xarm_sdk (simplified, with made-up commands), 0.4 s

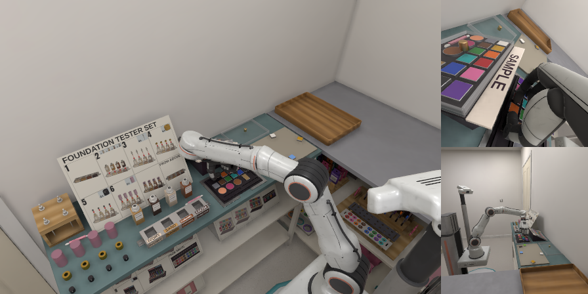R 636 41 13, -6 -6 -100, -1 -100 6, 11, tips 24 44 155, 26 89 156, 9 64 89, -14 61 79, -31 60 72. Base. Camera -45 585 930, 60 -46 -66, -61 -79 0
arm.set_servo_cartesian([636.4, 41.3, 13.2, 176.6, 3.1, -0.9])
arm.set_gripper_position(71)
arm.move_thumb(24.4, 43.6, 154.8)
arm.move_index(25.6, 88.6, 156.3)
arm.move_middle(9.3, 63.7, 89.1)
arm.move_ring(-14.0, 61.3, 79.4)
arm.move_little(-31.3, 59.6, 72.2)
base.move(0.0, 0.0, 0.0)

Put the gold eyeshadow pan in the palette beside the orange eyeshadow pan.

arm.set_servo_cartesian([635.3, 28.5, 27.3, 177.0, 3.1, -0.3])
arm.set_gripper_position(77)
arm.move_thumb(24.5, 43.2, 154.9)
arm.move_index(24.6, 90.0, 156.3)
arm.move_middle(9.3, 63.8, 89.0)
arm.move_ring(-14.2, 61.6, 79.0)
arm.move_little(-30.8, 59.6, 72.2)
base.move(-0.1, 0.0, 0.0)
